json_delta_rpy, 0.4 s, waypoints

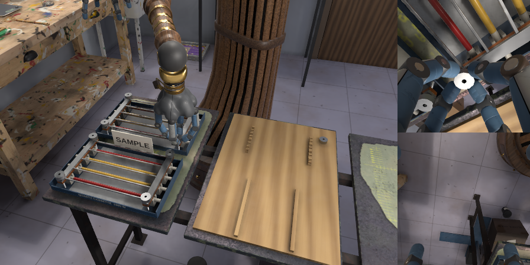R 462 -353 236, 0 0 -100, 0 100 0, 195, tips 0 -110 179, 109 0 179, 0 109 179, -109 0 179. L 628 400 67, 0 0 -100, -75 -67 0, 23, tips 0 21 178, 21 0 179, -1 -21 178, -21 0 179. Camera 1049 1027 730, -48 -59 -65, -77 63 -1

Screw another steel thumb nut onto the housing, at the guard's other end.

{"right": {"position": {"x": 0.0, "y": 0.1, "z": 0.0}}, "left": {"position": {"x": -0.5, "y": 0.3, "z": 0.6}, "rotation": {"roll": -0.4, "pitch": -0.2, "yaw": -47.7}, "grip": 0.04, "thumb": {"thumb_x": 0.0, "thumb_y": -10.0, "thumb_z": -5.3}, "index": {"index_x": -17.9, "index_y": 2.0, "index_z": -10.0}, "middle": {"middle_x": 2.1, "middle_y": 16.9, "middle_z": -10.0}, "ring": {"ring_x": 18.3, "ring_y": -0.6, "ring_z": -9.7}}}
